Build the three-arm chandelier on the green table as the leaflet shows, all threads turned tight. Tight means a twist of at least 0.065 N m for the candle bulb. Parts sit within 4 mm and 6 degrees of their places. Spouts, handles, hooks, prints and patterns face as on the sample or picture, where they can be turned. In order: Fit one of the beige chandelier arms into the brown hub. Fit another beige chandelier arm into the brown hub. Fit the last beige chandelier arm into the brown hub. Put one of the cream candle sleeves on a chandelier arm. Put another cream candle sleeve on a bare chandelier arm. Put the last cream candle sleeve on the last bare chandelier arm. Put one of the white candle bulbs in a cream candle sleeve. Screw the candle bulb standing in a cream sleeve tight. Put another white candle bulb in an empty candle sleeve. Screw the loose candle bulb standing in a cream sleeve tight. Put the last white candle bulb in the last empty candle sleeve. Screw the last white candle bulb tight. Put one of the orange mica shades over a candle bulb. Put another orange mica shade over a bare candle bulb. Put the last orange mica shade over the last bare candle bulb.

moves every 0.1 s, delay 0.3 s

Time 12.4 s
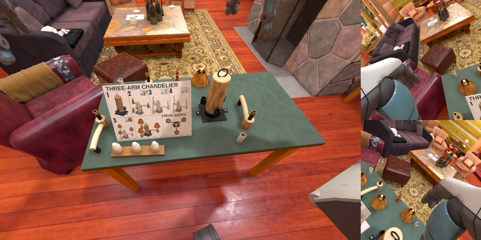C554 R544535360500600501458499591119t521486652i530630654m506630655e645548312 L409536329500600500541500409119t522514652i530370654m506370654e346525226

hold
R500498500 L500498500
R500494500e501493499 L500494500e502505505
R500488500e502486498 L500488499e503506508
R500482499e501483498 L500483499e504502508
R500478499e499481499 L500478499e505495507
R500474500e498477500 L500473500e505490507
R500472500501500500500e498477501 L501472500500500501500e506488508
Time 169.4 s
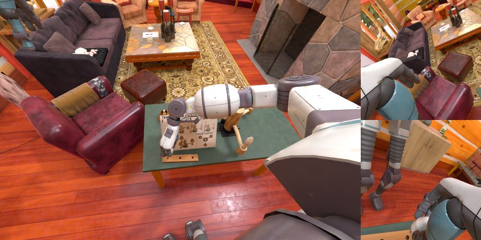C554 R491672329499600502460501408021t521537653i533578655m509579654e602585342 L397544354500600500541500409119t522514652i530370654m506370654e357566262

R547476504500468498500
R548477505500468498500e514478500
R549480507500467498500e515478499
R549482508500467498500
R550485510500467498500
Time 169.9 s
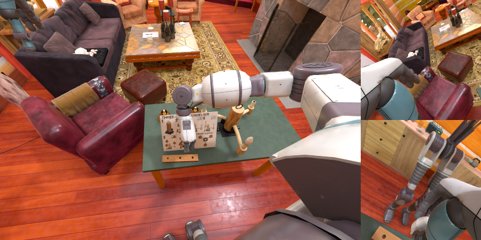C554 R514658330498600501518502402021t521537653i533578655m509579654e610574342 L397544354500600500541500409119t522514652i530370654m506370654e357566262

R550486512500467498500
R550487514500468498500
R550488516500468498500
R550490518501467499500
R549491520501467499500e530479478
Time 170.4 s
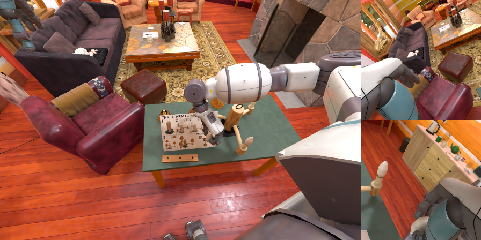C554 R541649336498600501571502429021t521537653i533578655m509579654e622564337 L397544354500600500541500409119t522514652i530370654m506370654e357566262

R549492523501468498500
R548492526501468498500
R546495527501467499500
R545495530501467499500
R544496532501467499500
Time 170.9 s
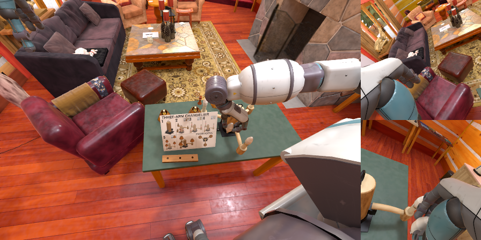C554 R566645348498600500598502481021t521537653i533578655m509579654e639553324 L397544355500600500541500409119t522514652i530370654m506370654e357566262

R543497534502468500500
R542498536502468500500
R540499538502467500500
R537500540501467500500
R536501541501467500500
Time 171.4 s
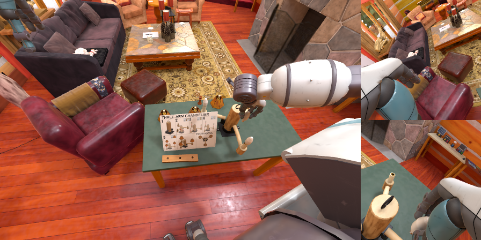C554 R586644363498600500594502534021t521537653i533578655m509579654e652546308 L397544355500600500541500409119t522514652i530370654m506370654e357566262

R535503542502467500500e514491470
R534504543502467501500
R531506544501468501500
R530507544501468501500
R527510542501469501500
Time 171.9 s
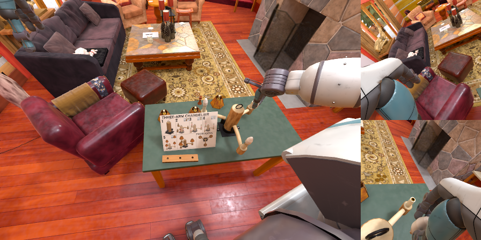C554 R606645386499600498552502585021t521537653i533578655m509579654e663538288 L397544354500600500541500409119t522514652i530370654m506370654e357566262

R525511539502471501500
R520513534502474501500
R517516528501478501500
R511517519501484501500
R506516510502490500500
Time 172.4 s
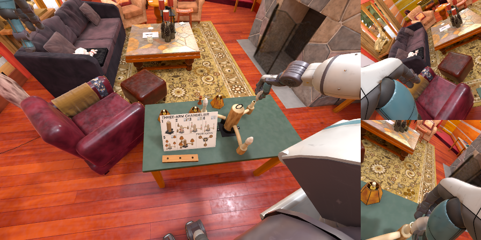C554 R620650407499600498501502600021t521537653i533578655m509579654e661539291 L397543354500600500541501409119t522514652i530370654m506370654e357566262

R502511504501495500500
R501504501
hold
R500500500501500500500
R500500500
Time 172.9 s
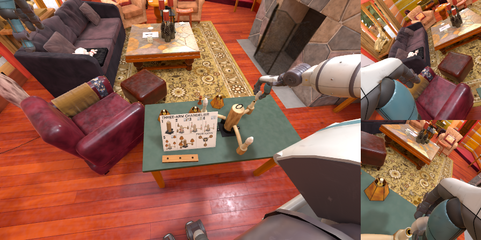C554 R623657413498600498483501599021t521537653i533578655m509579654e659542297 L397543354500600500541500409119t522514652i530370654m506370654e357566262

hold
Rt502509498
R500503501500500501500
R499507502
R499508501500500501500
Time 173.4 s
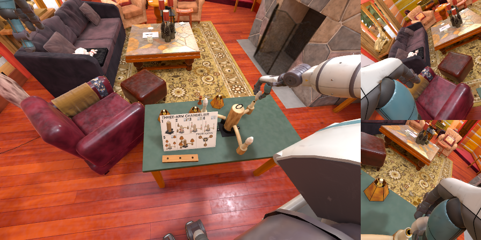C554 R623657413498600499483500599021t522537653i533578655m509579654e659542297 L397543354500600500541500409119t522514652i530370654m506370654e357566262

R499507501
R500506500
R500506499
R501504499
hold
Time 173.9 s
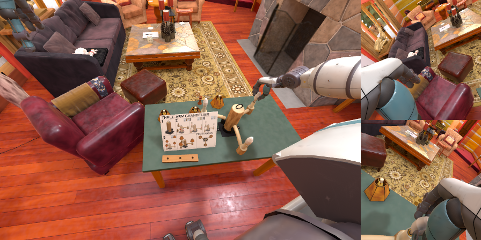C554 R622660413497600499483500599021t522536653i533578655m509579654e658543299 L397543354500600500541500409119t522514652i530370654m506370654e357566262

hold
R500500500500504500500
R500500500500508500500
R500500500500510500500
R500501500500511499500
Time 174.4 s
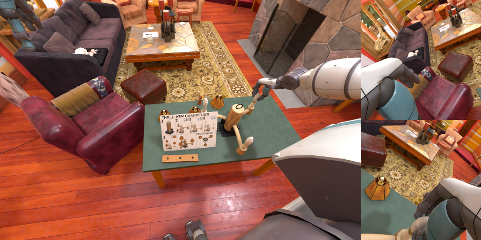C554 R622661413497600499485500599021t522536653i533578655m509579654e658543299 L397543354500600500541500409119t522514652i530370654m506370654e357566262

R499501500499514499500
R499500500500514500500
R499500500500509500500
hold
hold
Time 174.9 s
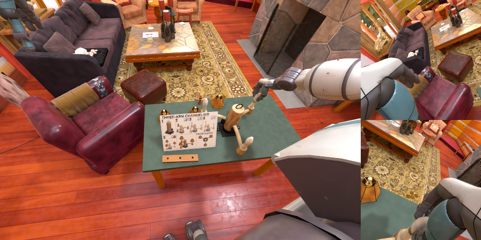C554 R622662413497600499506501600021t522536653i533578655m509579654e657543299 L397543354500600500541500409119t522514652i530370654m506370654e357566262

hold
R499500500500514499500
R499500500499529499500
R499500501499541499500
R499501501499549499500
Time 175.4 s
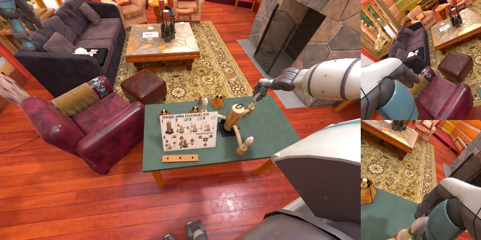C554 R622662413497600499518501598021t522536653i533578655m509579654e657544300 L397543354500600500541500409119t522514652i530370654m506370654e357566262

R499501502499552498500
R499501501498553497500
R499501501498553497500e470518537
R500501501498552498500
R500500501498552498500
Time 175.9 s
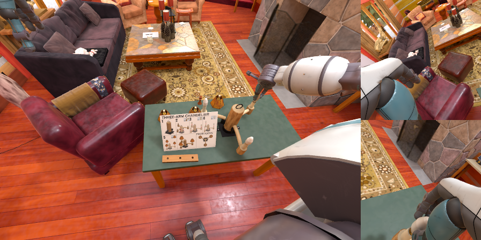C554 R623662414497600500587502549021t522536653i533578655m509579654e649551313 L397543354500600500541500409119t522514652i530370654m506370654e357566262

R501501500497553498500
R500501501497553498500
R501501501497553498500t501507498i500496498m499498499
R501501500498553498500t500502500i500499500m500499500e464517526
R501501499498551499500t501500500i500501500m501500500
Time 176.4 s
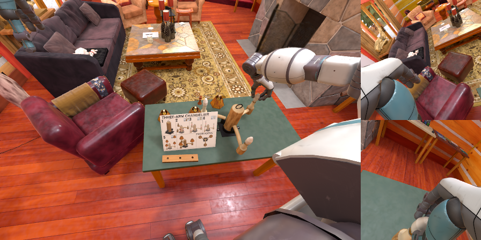C554 R623662415499600499594501465021t522536653i533578655m509578654e635559327 L397544355500600500541500409119t522514652i530370654m506370654e357566262

R501501499498545499500t500499500m500501500
R501502499498536499500i500501500m500501500
R501501500499521500500t500499500i500502500m500502500
Rt501497500i500503500m500503500
Rt501495500i500506500m500506500
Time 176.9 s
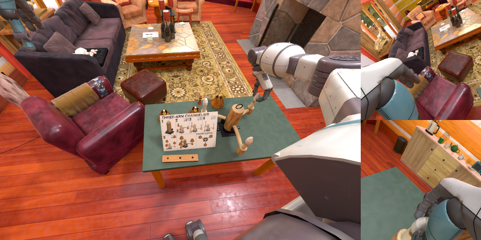C554 R624662415499600498526498403025t521534653i534579654m509580654e616569340 L397544354500600500541501409119t522514652i530370654m506370654e357566262

R499500500500497500500t500496500i500506500
R499500500500485500500t500499500i500504500
R499499500501471500500
R499499500501459501500
R500499500501451501500
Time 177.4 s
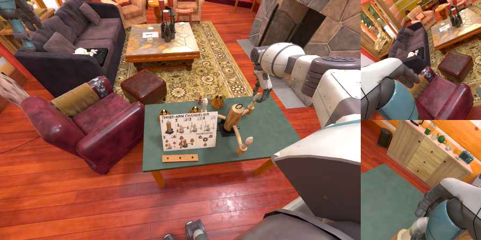C554 R624662415499600497528498404036t522530653i534586654m509586654e616569340 L397544354500600500541500409119t522514652i530370654m506370654e357566262

R500499499501447501500
R499499499501446501500t499500500
R499500499502446501500
R499500499502447502500
R500499499501447502500
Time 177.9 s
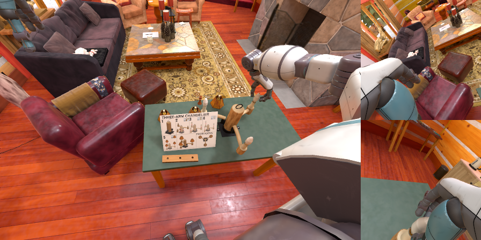C554 R623662415500600497592499462036t522530653i534586654m509586654e632561330 L397544355500600500541500409119t522514652i530370654m506370654e357566262

R500499499502447502500
R501500498502446502500
R501500499502446503500
R501499499502448503500
R502499499502450503500t500501500i500499500m500499500
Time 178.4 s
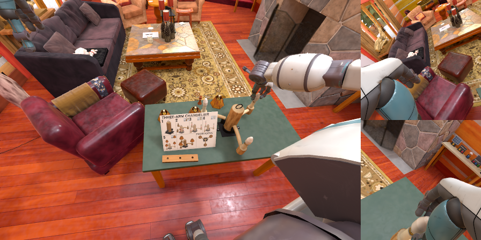C554 R622662414500600498582501557036t521530653i534586654m509586654e649551312 L397544355500600500541500409119t522514652i530370654m506370654e357566262

R502500499502457503500t500504500i500496500m500495500
R502499500501465503500t500504500i500496500
R502499501501477502500t500504500i500495500m500499500
R501499502501490501500t500504500i500495500m500501500
R501499501501498501500i500495500
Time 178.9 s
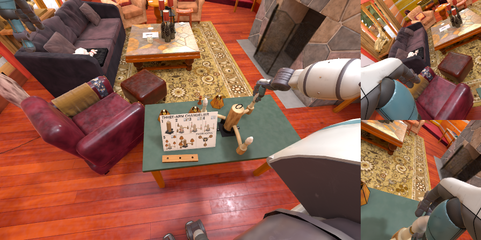C554 R622662413499600498512502599030t521533653i534583654m509583655e657544300 L397544355500600500541500409119t522514652i530370654m506370654e357566262

Rt500503500i500497500
Rt500502499i500499499m500498499
R500500500500508500500t501504499i499499499m500496499
R500500500499520500500i499498499
R500500501499530499500t500505499i499497499
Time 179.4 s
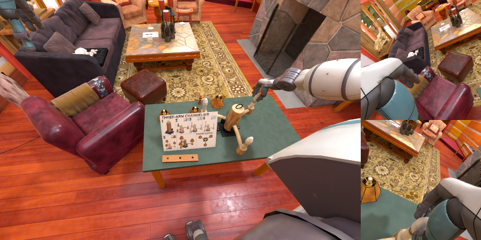C554 R622662413498600500503500600025t521536653i534579655m509584654e657543299 L397544354500600500541500409119t522514652i530370654m506370654e357566262

R499500502499539499500t500506498i500496499m500497499
R499500502500546498500t500507498i500496499
R500500502499550498500t501508498i499495499m500497499e481514529
R500500502499552498500t501509498m499496499
R500499502498556498500t502510498i499495499
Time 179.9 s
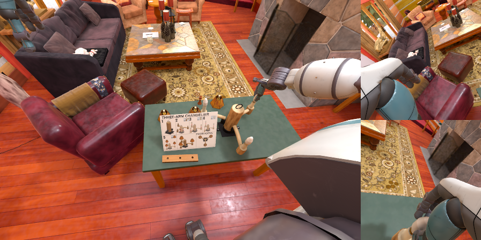C554 R622662414497600500558502582022t521537653i534578654m509581654e654547305 L397544355500600500541500409119t522514652i530370654m506370654e357566262

R500500501497556497500
R500501501497554497500
R500501501498554498500i499495499m500496499e463518536
R501501501498554498500
R501501501497554498500t501508498i499496499m500497499
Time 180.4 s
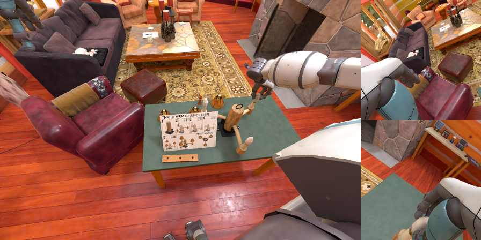C554 R623662415498600500600502497021t521537653i534578654m508580654e639557323 L397544354500600500541500409119t522514652i530370654m506370654e357566262

R501501500497554499500t500503500i500499500m500499500
R500501500498553499500t501500500i500501500m500501500
R500501499498546499500t500499500
R500501499498537499500i500501500m500501500
R500501499499521500500t500499500i500501500m500501500
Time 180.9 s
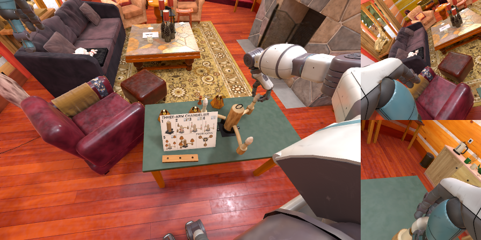C554 R624662415499600499560499420023t521537653i533579655m508581654e625564335 L397544354500600500541500409119t522514652i530370654m506370654e357566262

R500501500500507500500t500497500i500503500m500503500
R500500500500501500500t500495500i500505500m500504500
R499500500500498500500m500502500
R499500500500485500500i500503500m500501500
R500500500500471500500
